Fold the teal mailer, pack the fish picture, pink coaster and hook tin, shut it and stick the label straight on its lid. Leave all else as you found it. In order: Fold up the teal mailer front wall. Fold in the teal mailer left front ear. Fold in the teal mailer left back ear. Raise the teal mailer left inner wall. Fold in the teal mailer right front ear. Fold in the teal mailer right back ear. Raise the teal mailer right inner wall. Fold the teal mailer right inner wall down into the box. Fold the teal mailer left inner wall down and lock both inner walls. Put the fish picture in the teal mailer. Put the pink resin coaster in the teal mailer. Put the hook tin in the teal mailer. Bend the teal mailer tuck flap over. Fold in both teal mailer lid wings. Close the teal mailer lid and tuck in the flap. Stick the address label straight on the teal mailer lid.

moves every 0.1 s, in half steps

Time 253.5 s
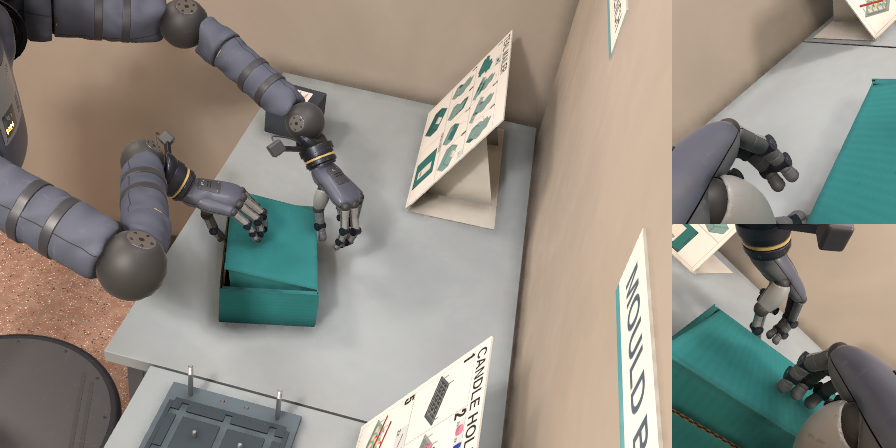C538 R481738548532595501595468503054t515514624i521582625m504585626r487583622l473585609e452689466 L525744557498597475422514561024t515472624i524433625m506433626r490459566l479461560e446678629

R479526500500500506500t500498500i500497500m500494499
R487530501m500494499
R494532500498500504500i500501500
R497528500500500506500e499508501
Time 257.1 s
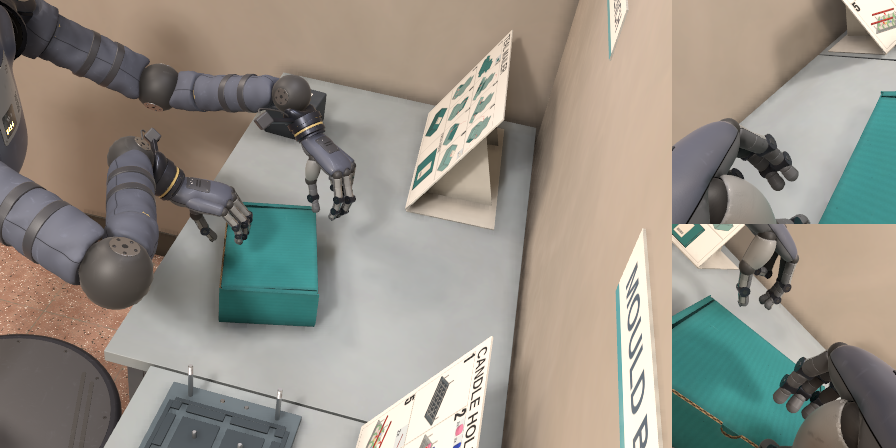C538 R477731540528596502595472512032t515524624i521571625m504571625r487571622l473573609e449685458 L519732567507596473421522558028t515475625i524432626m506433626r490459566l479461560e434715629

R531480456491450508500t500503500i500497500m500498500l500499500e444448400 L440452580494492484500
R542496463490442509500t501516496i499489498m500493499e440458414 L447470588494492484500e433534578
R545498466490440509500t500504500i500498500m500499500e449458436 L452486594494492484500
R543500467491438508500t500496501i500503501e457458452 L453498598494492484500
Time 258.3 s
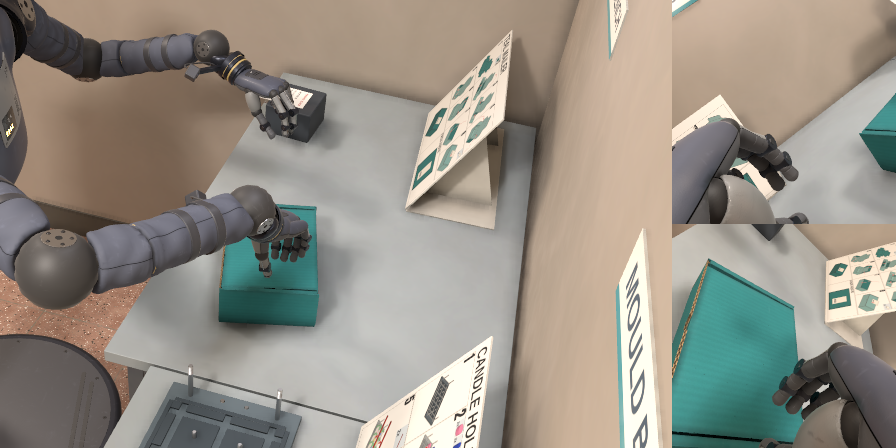C538 R500730520508600502529496596029t515525624i521569626m504569626r487570622l473572609e437669439 L494727621544584468426554540027t515474625i524432626m506433626r490459566l479461560e387725668

R528498480493454507500 L459506598495492483500
R512500492 L459508601495492483500
R501498499499494499500 L457506599495490483500
L456506598495490483500e427516487
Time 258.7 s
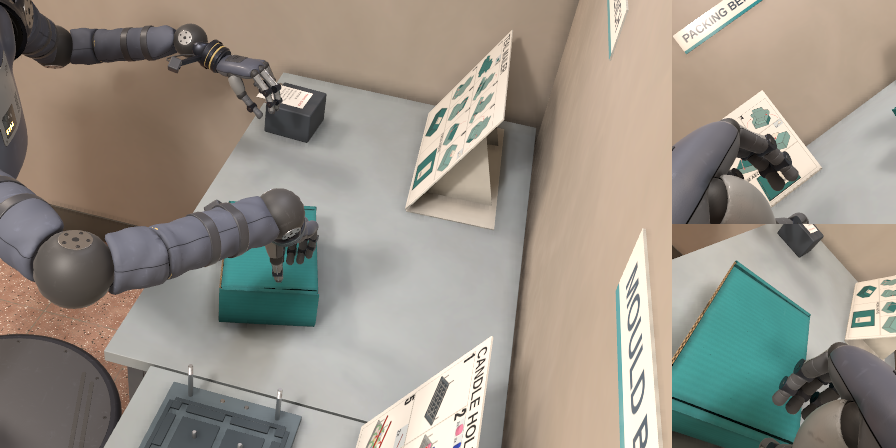C538 R503729518505600501513498599030t515525624i521569626m504569626r487570622l473572609e440672443 L486728643556576469431565532027t515474625i524432626m506433626r490459566l479461560e368722674

L457506599495492483500
L459508601495492483500
L459508598494492481500
L459508598493492483500
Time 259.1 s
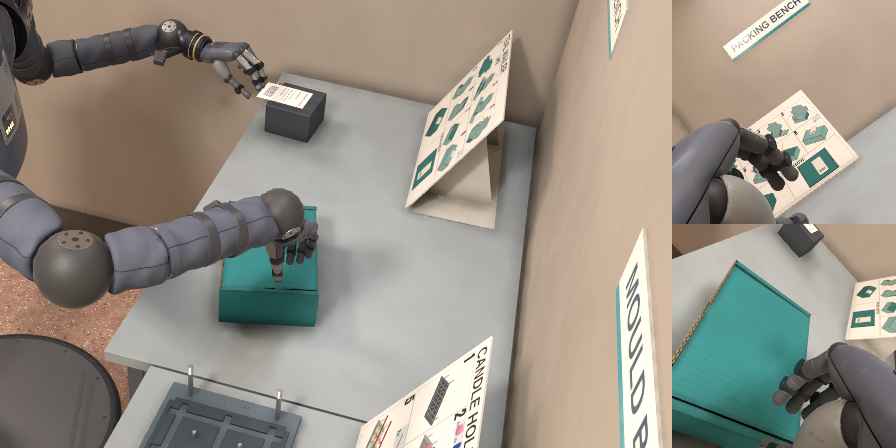C538 R503730518506600501514498599030t515525624i521569626m504569626r487570622l473572609e440672443 L477729664568567470439575525027t515474625i524432626m506433626r490459566l479461560e357730666

L459508598494492484500
L459508598495492483500
L460510597495490483500e504516483
L462510596495490483500e512508492
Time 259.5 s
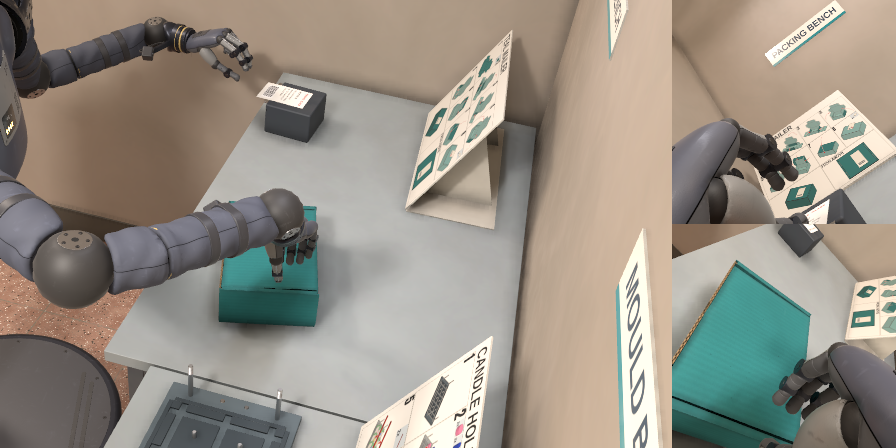C538 R503730518506600501514498599030t515525624i521569626m504569626r487570622l473572609e440672443 L469730685578556473447583518027t515474625i524432626m506433626r490459566l479461560e357735661

L477522577495494486500e524508494
L500542551496496490500e537510491
L521556521498496494500e542512490
L533558500
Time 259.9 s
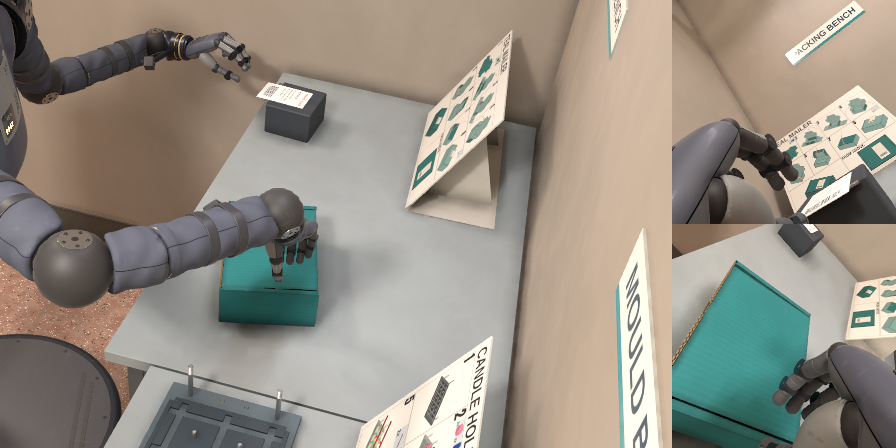C538 R503730518506600501514498599030t515525624i521569626m504569626r487570622l473572609e440671443 L470739695583549474453587515027t515474625i524432626m506433626r490459566l479461560e363737659

L527542492
L513518494
hold
hold
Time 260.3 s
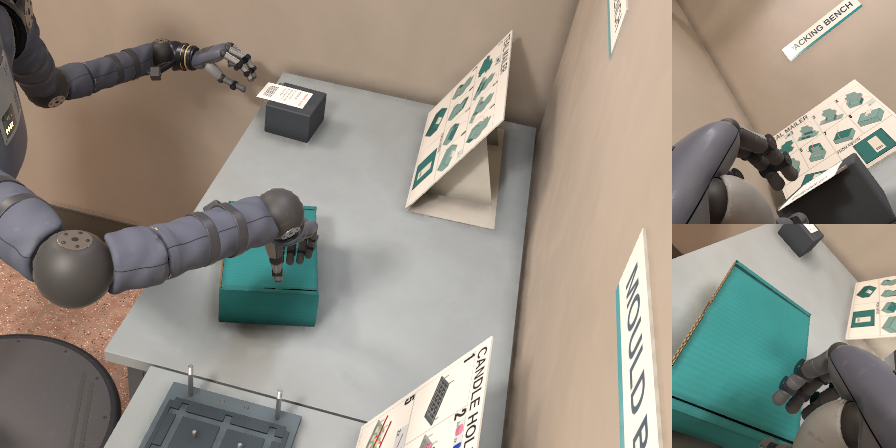C538 R503730518506600501514498599030t515525624i521569626m504569626r487570622l473572609e440672443 L472743694583550474452587515027t515474625i524432626m506433626r490459566l479461560e367738658

L501500499
L513500497
L527500492
L535502488
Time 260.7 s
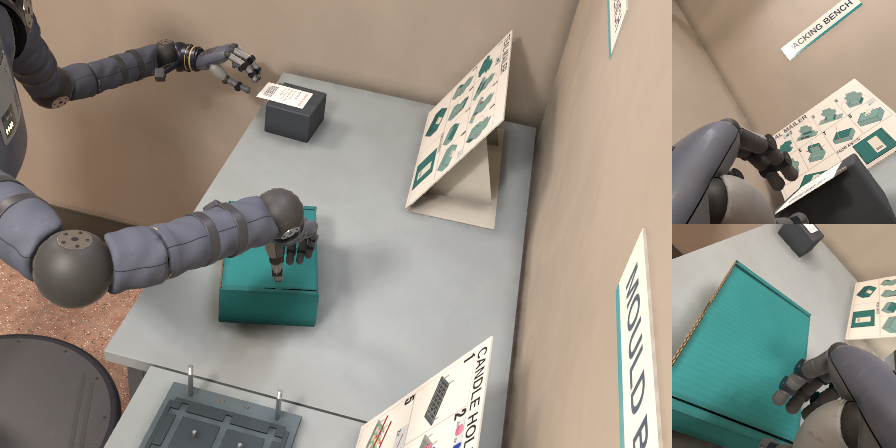C538 R503730518506600501514498599030t515525624i521569626m504569626r487570622l473572609e440672443 L476743693583550474452587515027t515474625i524432626m506433626r490459566l479461560e369738657

L533504486
L532502488
L530500489
L520500493
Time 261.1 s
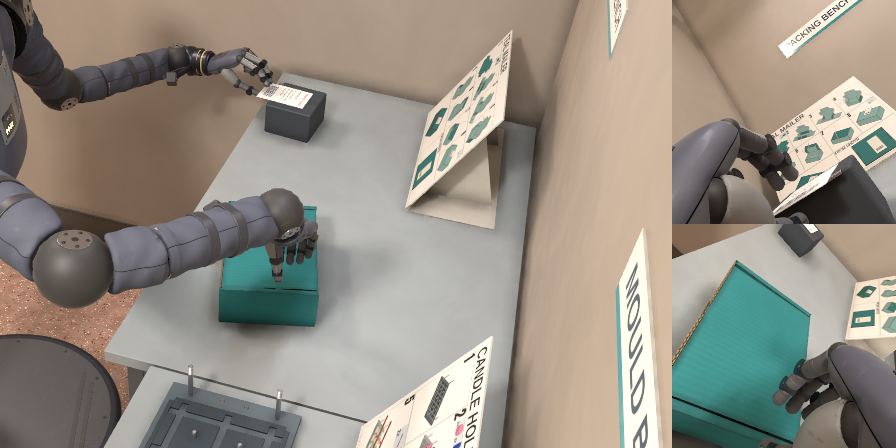C538 R503730518506600501514498599030t515525624i521569626m504569626r487570622l473572609e440672443 L483743690583550474452587515027t515474625i524432626m506433626r490459566l479461560e375738657

hold
hold
hold
Lt500493500i500505500m500506500
hold
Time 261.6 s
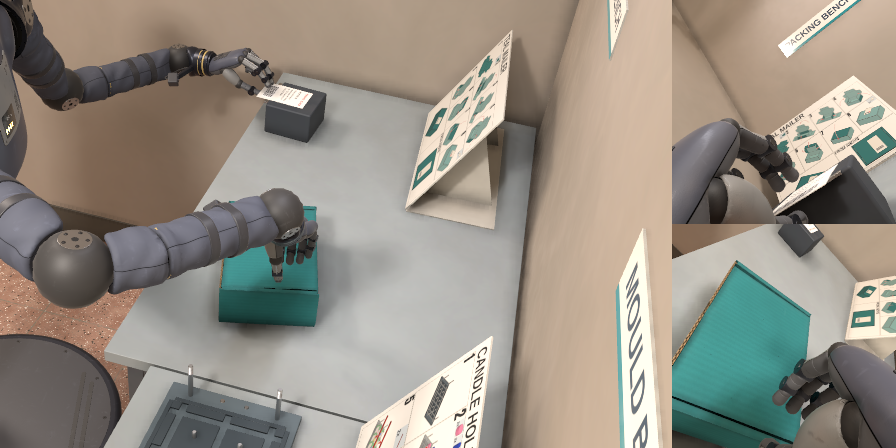C538 R503730518506600501514498599030t515525624i521569626m504569626r487570622l473572609e440672443 L483743690583550474452587515020t515471625i524435626m506436626r490459566l479461560e375738657

Lt500494500i500506500m500506500
Lt500494500i500506500m500506500
Lt500494500i500506500m500506500
Lt500494500i500506500m500506500
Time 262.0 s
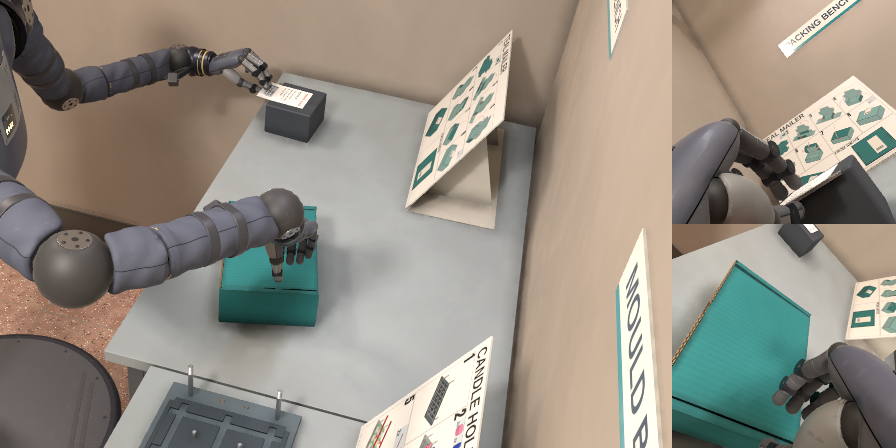C538 R503730518506600501514498599030t515525624i521569626m504569626r487570622l473572609e440672443 L483743690583550474452587515005t515463625i524442626m506443626r490459566l479461560e375738656

Lt500494499i500506499m500506499
Lt500494499i500506499m500505499
Li499502499m500502498r500500499
Lt501491497i499503499m499504498r500500498l500500498
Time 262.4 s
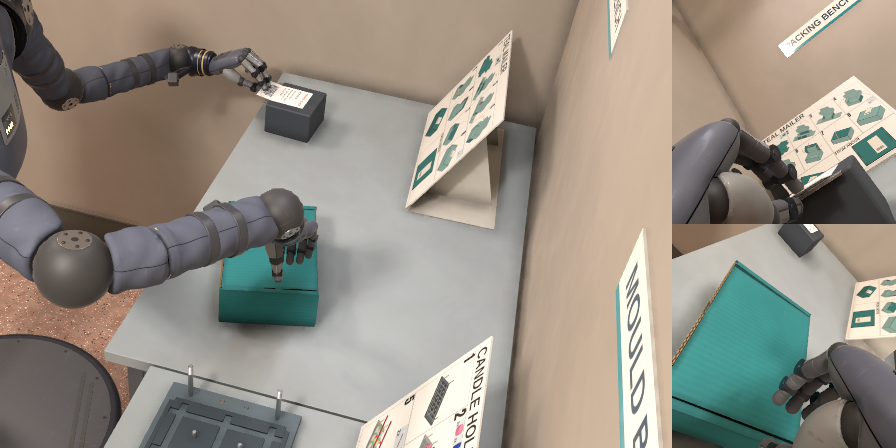C538 R503730518506600501514498599030t515525624i521569626m504569626r487570622l473572609e440672443 L483743690583550474452587515000t515460625i524446625m507446625r490459566l479461560e375738656

Lt501487495i498504498m499506497r500500497l501500497
Li499505498r500500497
Lt501489496r500500497l501499497
R500500500 Lr500500497
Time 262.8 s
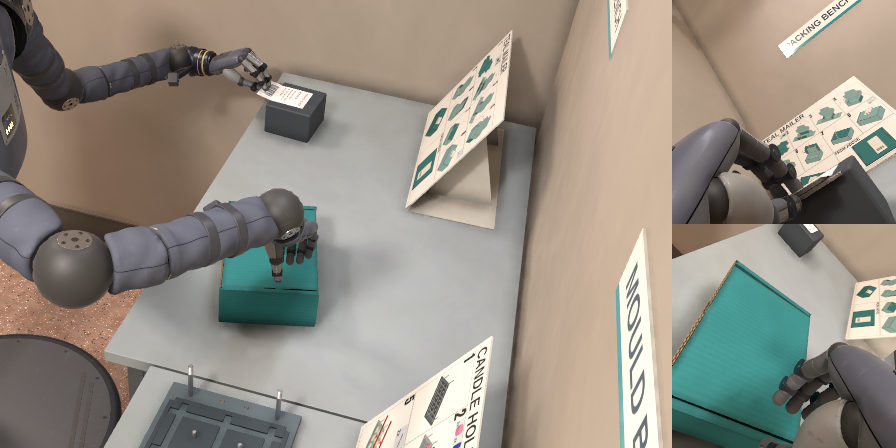C538 R503730518506600501514498599030t515525624i521569626m504569626r487570622l473572609e440672443 L483743690583550474453587515000t515458624i524446625m506446625r490459562l479460556e375738656

Lr500500497l500500498
Lr500500497l500500498
Ll500500498
Lr500499497l500499498
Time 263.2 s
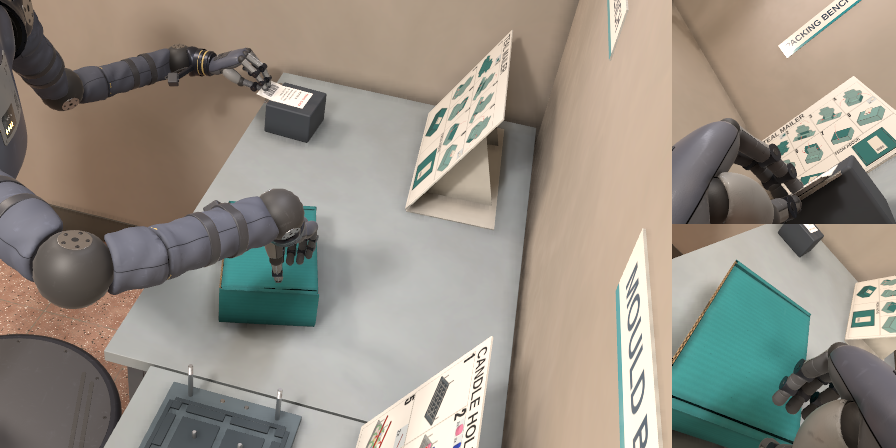C538 R503730518506600501514498599030t515525624i521569626m504569626r487570622l473572609e440672443 L483743690583550474453587515000t515458624i524446625m506446625r490460559l479460553e375738656

hold
hold
L509482498t501490497r500499499l500499499
L519464494
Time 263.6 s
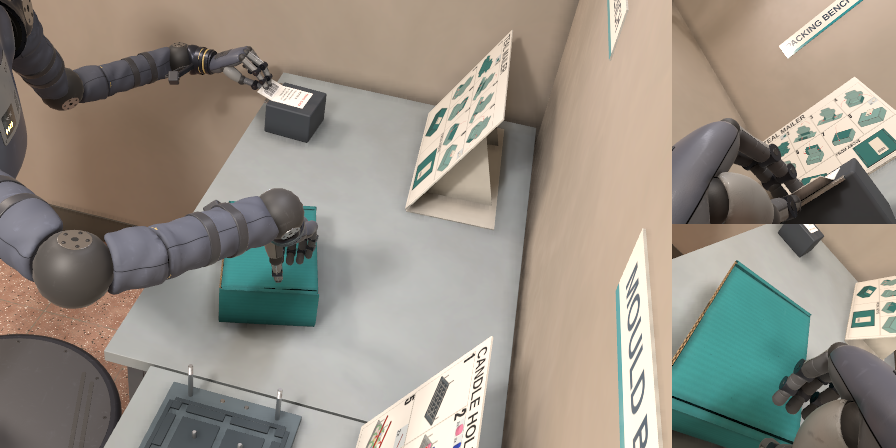C538 R503730518506600501514498599030t515525624i521569626m504569626r487570622l473572609e440672443 L484741690583550474452587515000t515458624i524446625m506446625r490458557l478458552e375738657

L527454492502500506500
L529454490504500510500i499505498m500506497r499499499l500500499e500478530
L527452492505500514500
L525452492505500517500
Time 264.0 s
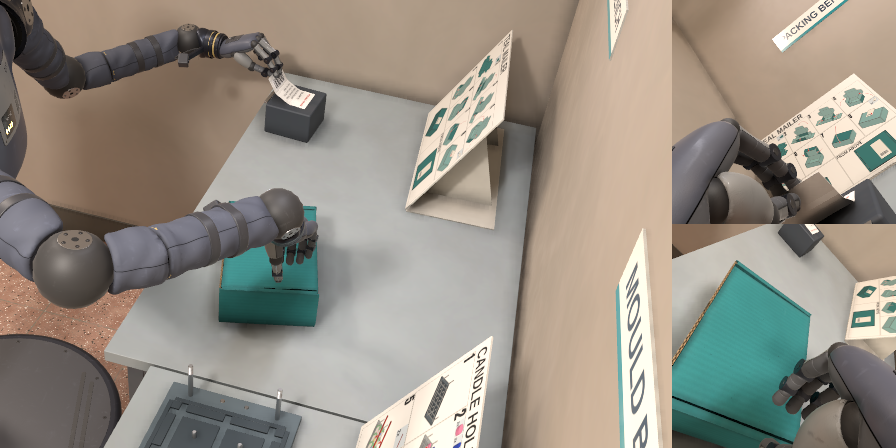C538 R503730518506600501514498599030t515525624i521569626m504569626r487570622l473572609e440672443 L490732688578557476445582517000t515457624i524446625m507446625r490457556l478458551e375733662

L525450492505500517500
L520448493505500514500
L514440495505500512500
L508436491504500510500
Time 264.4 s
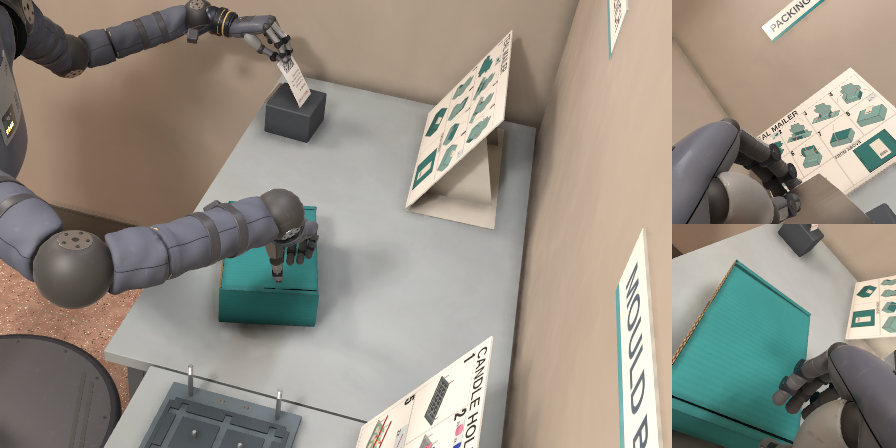C538 R503730518506600501514498599030t515525624i521569626m504569626r487570622l473572609e440672443 L493720687572566478437575520000t515457624i524446625m507446625r489457556l478458551e376725670

L502446463503496513500
L500462431503490516500e459448542
L498480408502488517500
L497490401501488516500
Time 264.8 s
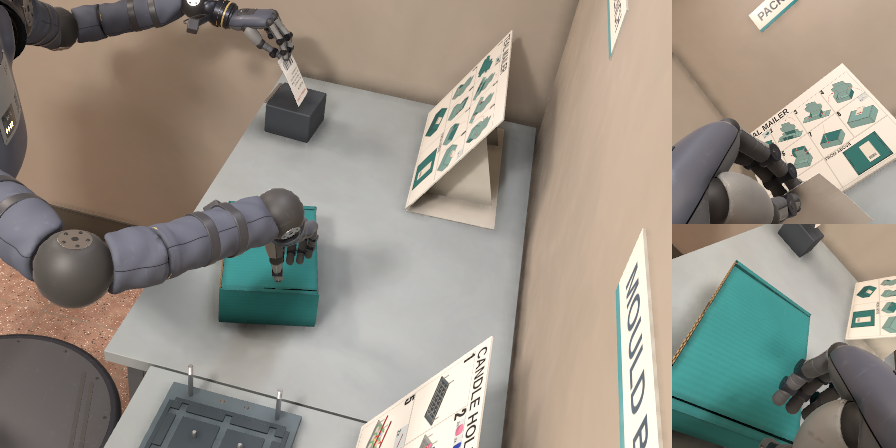C538 R503730518506600501514498599030t515525624i521569626m504569626r487570622l473572609e440671443 L493714672565575484427566517000t515457624i524446625m507446625r489457556l478458551e369714679

L497496398501490516500e493462522
L497496398501490516500e517508495
L499496399501486516500
L499494397502484517500
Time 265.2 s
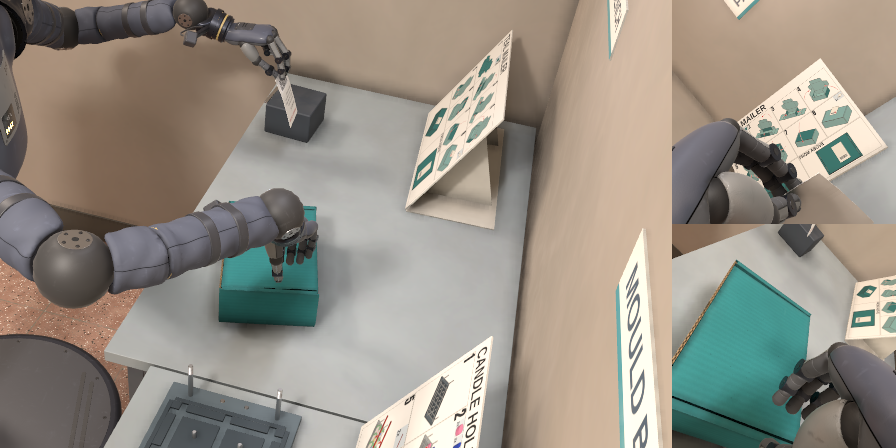C538 R503730518506600501514498599030t515525624i521569626m504569626r487570622l473572609e440672443 L492713650557582490419557511000t515457624i524446625m507446625r489457556l478458551e372714679

L499494391502484517500
L499494388502486517500
L498494389502486517500
L498496392502488514500
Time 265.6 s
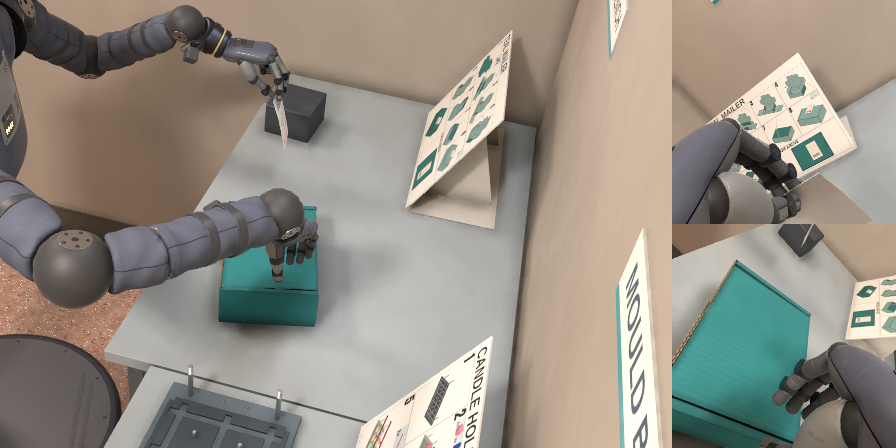C538 R503730518506600501514498599030t515525624i521569626m504569626r487570622l473572609e440672443 L492712627547588497412547503000t515457624i524446625m507446625r489457556l478458551e388723669

L496498394502488509500
L495502395503490500500
L495504398502494493500
L495506401501496489500
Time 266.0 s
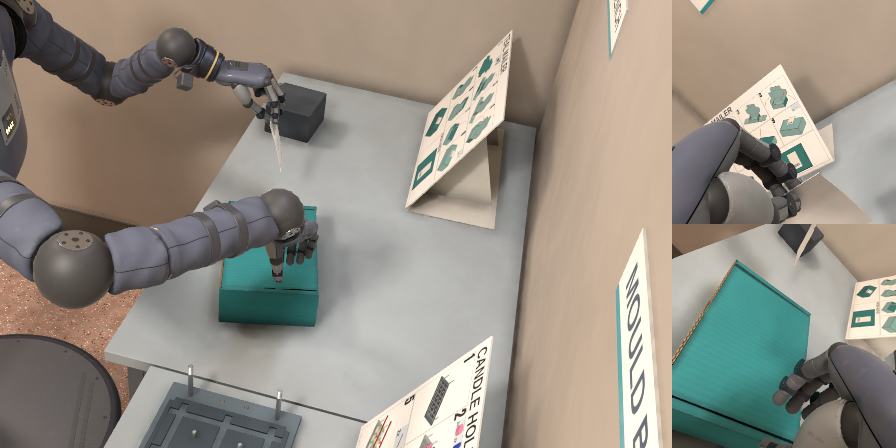C538 R503730518506600501514498599030t515525624i521569626m504569626r487570622l473572609e440672443 L491713605548588501412548498000t515457624i524446625m507446625r489457556l478458551e402730654

L494508403501496483500
L493510405501498477500
L493512407501500475500
L491512409502500472500e489532443
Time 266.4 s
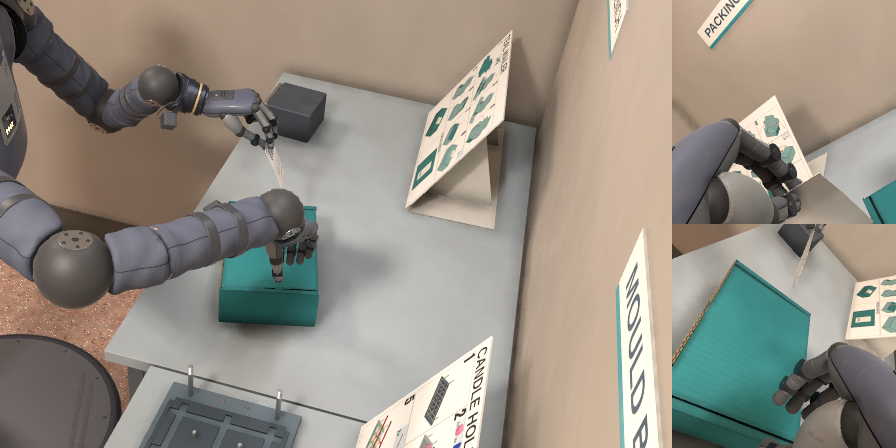C538 R503730518506600501514498599030t515525624i521569626m504569626r487570622l473572609e440672443 L490714584562579502421562497000t515457624i524446625m507446625r489457556l478458551e404738639

L491514409500500470500e485530444
L494514409500500470500e482530441
L495514408502500469500e482526438
L493512407502500469500e485522441
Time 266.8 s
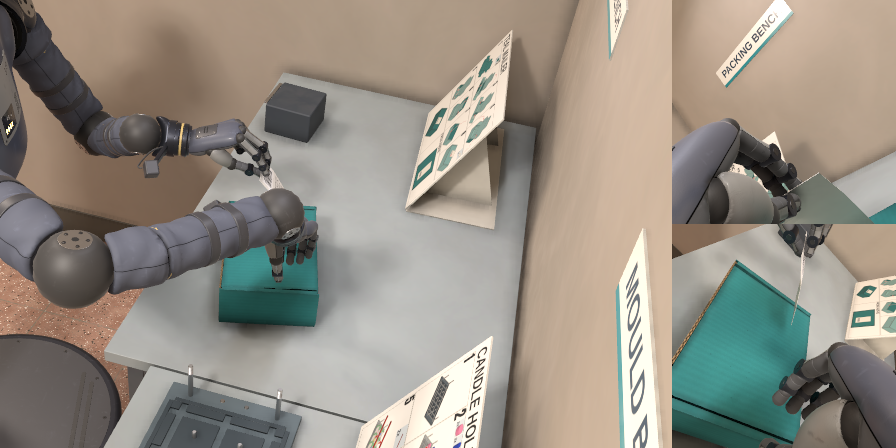C538 R503730518506600501514498599030t515525624i521569626m504569626r487570622l473572609e440672443 L489717565577563503437577498000t515457624i524446625m507446625r489457556l478458551e401744626

L493512407500500470500e488516441
L494514409500500470500e494512442
L496510426501502475500t501492497i498506498m499507496
L498504462501502486500
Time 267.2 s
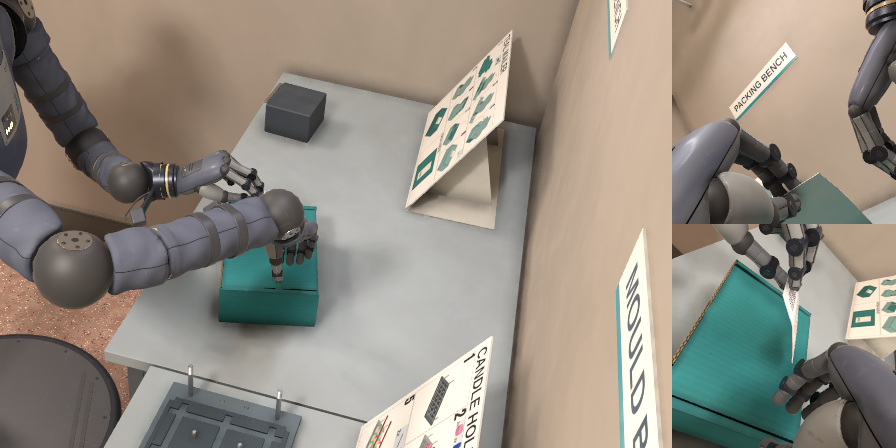C538 R503730518506600501514498599030t515525624i521569626m504569626r487570622l473572609e440672443 L488718547588547503453588499000t515458624i524446625m507447625r489457556l478458551e400747614

hold
L500500503
hold
hold
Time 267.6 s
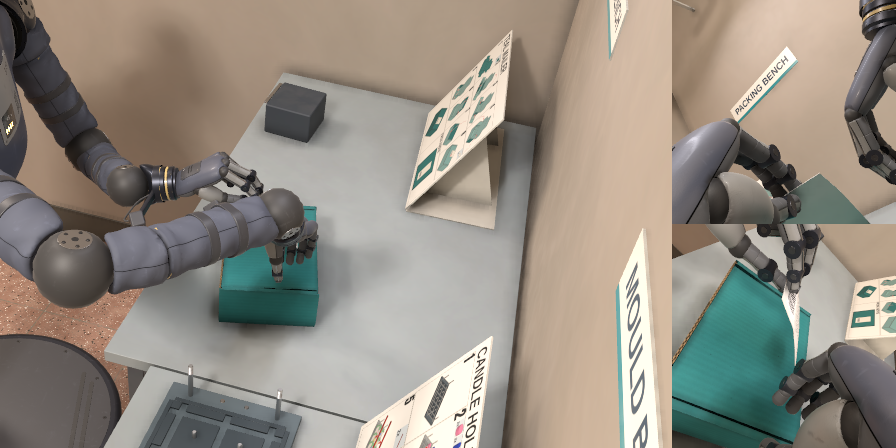C538 R503730518506600501514498599030t515525624i521569626m504569626r487570622l473572609e440672443 L488718547588547502453588498000t515458624i523446625m507447625r489457556l478458551e400747614

hold
hold
L500502503
hold
Lm499505498
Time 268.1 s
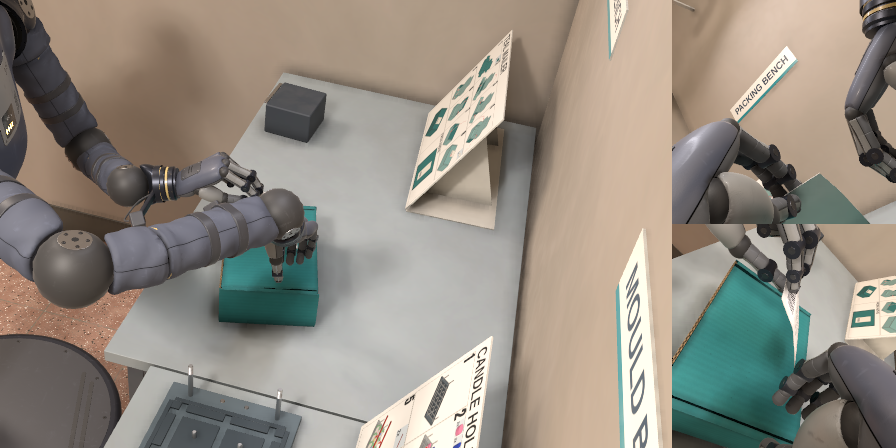C538 R503730518506600501514498599030t515525624i521569626m504569626r487570622l473572609e440672443 L489719548588547503453588498000t515458624i523446625m507447625r489457556l478458551e399747614

hold
hold
R501502504 L508510500500502500500
R500504508 L517522498503506500500
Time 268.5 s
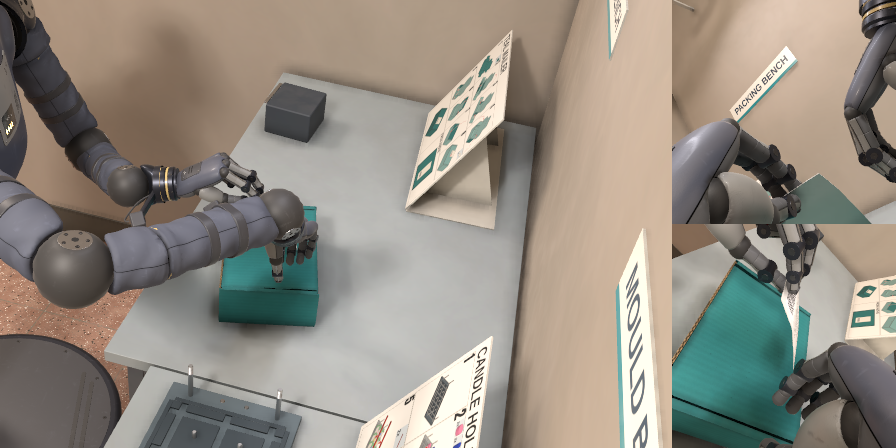C538 R503730518506600501514498599030t515525624i521569626m504569626r487570622l473572609e440672443 L489719547588547502453588499000t515458624i523447625m506447625r489457556l478458551e400747614

R499504511 L517526498
R501504513 L507524499
R499504511 L494522500500502500500
R501506510 L486524499
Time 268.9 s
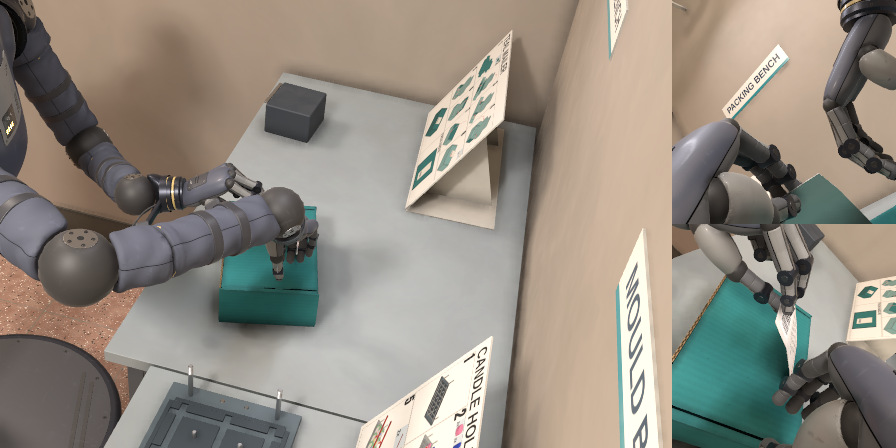C538 R503731521505600501514498599030t515525624i521569626m504569626r487570622l473572609e441672444 L491725547588547501453588501000t515458624i523447625m506447625r489457556l478458551e399747616

R501506510 L483524499
R502504511 L483526499
R501504510500502500500 L484524501
R499504511 L484526501
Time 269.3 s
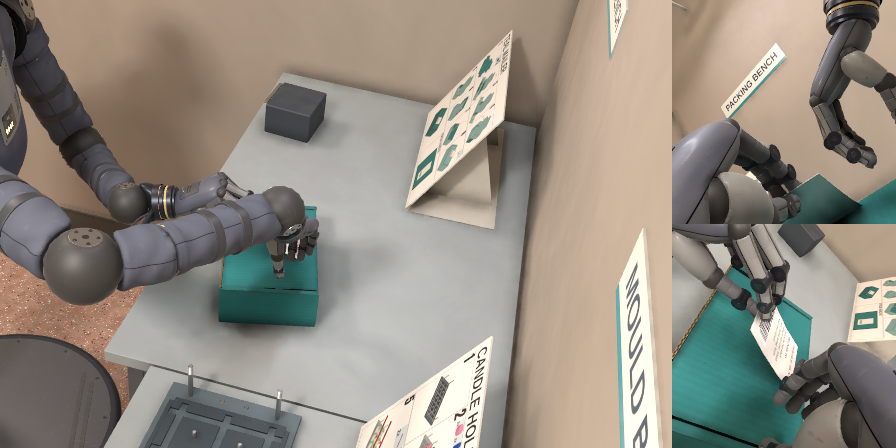C538 R503732523506600501514498599030t515525624i521569626m504569626r487570622l473572609e442673446 L487730547588547500453588501000t515458624i523447625m506447625r489457556l478458551e395748617

R499504511 L487526501
R499504511 L490524501
R501506510 L493522501
R501506516 L494522500e498500504
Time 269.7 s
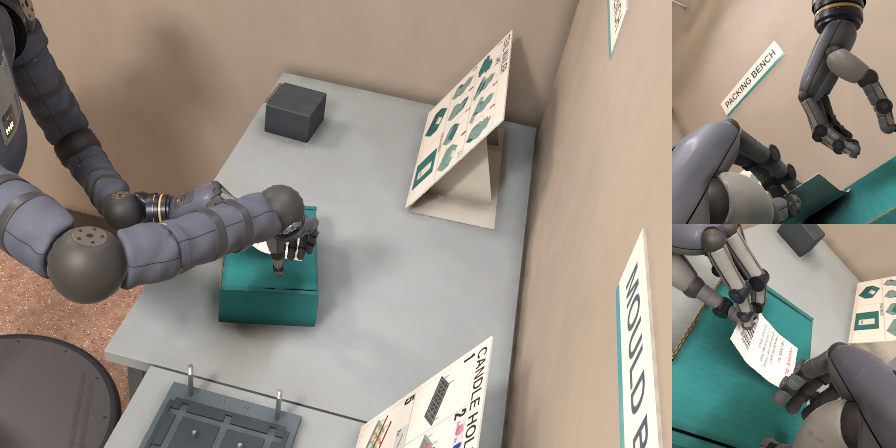C538 R503733525505600501514498599030t515525624i521569626m504569626r487570622l473572609e443673447 L485735547588547500453588501000t515458624i523447625m506447625r489457556l478458551e393749618

R499504541 L496514498
R499502571
R498502588e535494554
R496506586e532490554
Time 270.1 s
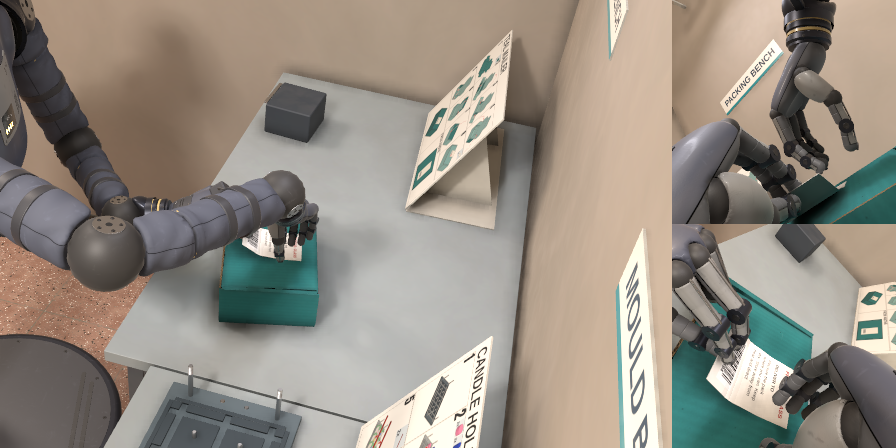C538 R503734538505600501514498599030t515525624i521569626m504569626r487570622l473572609e449673455 L485737547588547500453588501000t515458624i523447625m506447625r489457556l478458551e393749618

R496518565
R499534541
R500538518
R500532506
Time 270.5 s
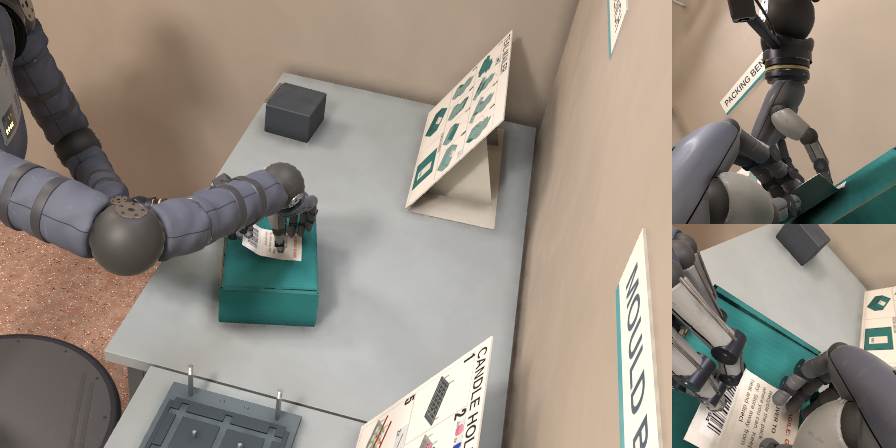C538 R503740548505600501514499599030t515525624i521569626m504569626r487570622l473572609e452675462 L485737547588547500453588501000t515458624i523447625m506447625r489457556l478458551e393749618

R499518501
R499518499
Lt500491497
hold
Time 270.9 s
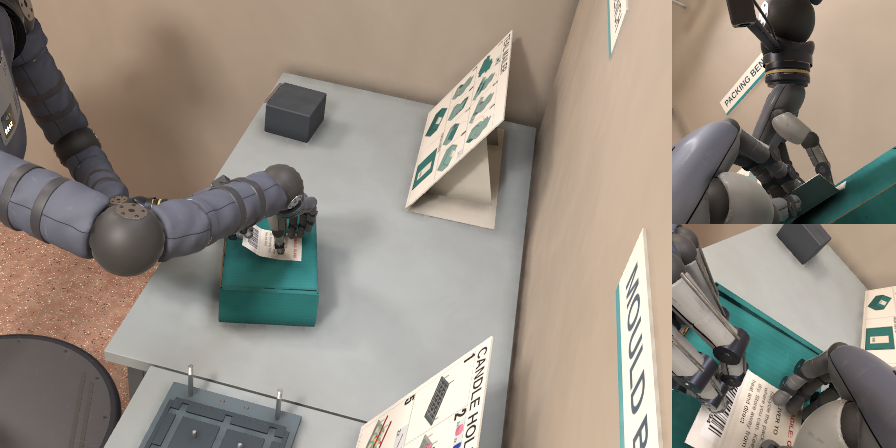C538 R503740548506600501515499599031t515523624i521569626m504569626r487570622l473572609e453675463 L485737547588547500453588501000t515458624i523447625m506447625r489457556l478458551e393749618

L500498500t500493498i499504499m500504498
Rt500502501i500501500 L503496500t500497499i500501499m500502499
L506494500t500501500i500499500m500499500
L506492500t500502500i500498500m500498500
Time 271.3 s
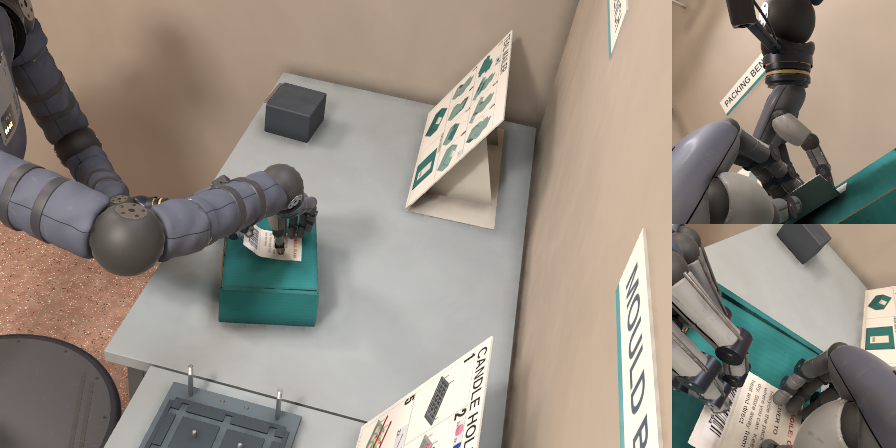C538 R503740548506600500515499599031t515524625i521570626m504569626r487570622l473572609e453675463 L485737547588547500453588501000t515460625i523446625m506447625r489457556l478458551e393749618

L506492500t500502499i500496500m500496500
L506492500t500502499i500495500m500495500
Rt501502500 L506492500t500510499i500489500m500489500r500502503l500501501
L504494502t501511499r500502506l501502505
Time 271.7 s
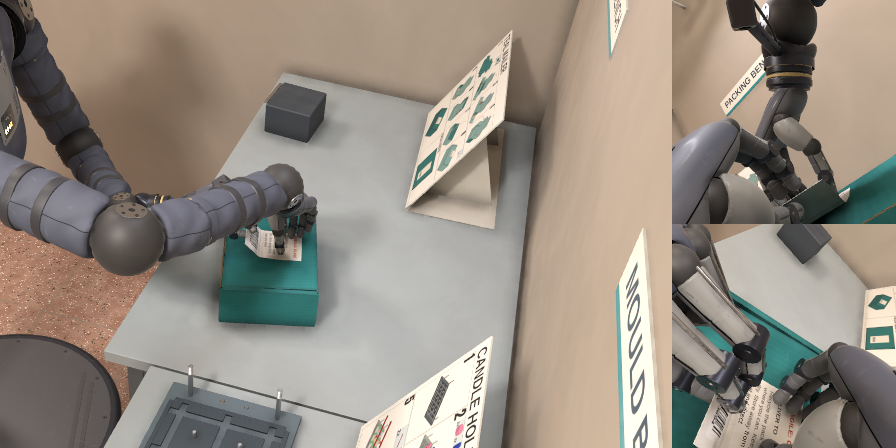C538 R503740548506600500515499599031t515524625i521570626m504569626r487570622l473572609e453675463 L486735547588547500453588501012t515467625i523440625m506440625r490458557l478459551e394749618

L503496500t501510499r500501504l501501504
Rt500502499 L503498500i501498500r500500502l501502504
Lr500500502l501501504
Lt500499500l500501504
